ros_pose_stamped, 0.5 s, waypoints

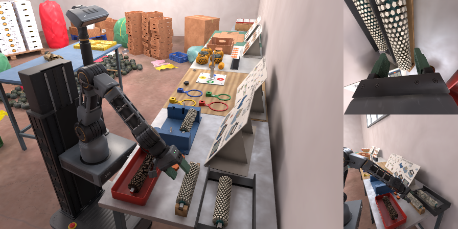R 575 -27 82, 64 16 -75, -73 -17 -66, 60. Base. Camera 907 -654 757, -44 74 -51, 87 50 -1
pose: {position: {x: 0.5746, y: -0.0266, z: 0.0816}, orientation: {x: -0.735, y: 0.578, z: -0.217, w: 0.281}}
gripper: {position: 0.0600}
base: {forward: 0.0000, left: 0.0000, turn_left: 0.000}

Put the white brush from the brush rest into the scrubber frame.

pose: {position: {x: 0.6069, y: -0.0190, z: 0.0431}, orientation: {x: -0.735, y: 0.578, z: -0.218, w: 0.281}}
